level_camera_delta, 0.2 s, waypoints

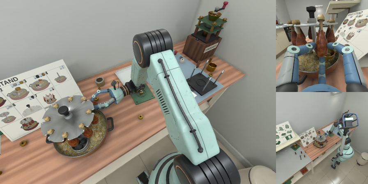R -213 539 343, -83 -3 -55, -48 52 70, 37, tips 0 -27 146, 21 12 146, -24 14 146. Base. Head -32 52. Camera 670, 0 79 62, 100 0 0

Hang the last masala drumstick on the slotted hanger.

R496506494500500500486t500512496i484490492m516491493 B500500500
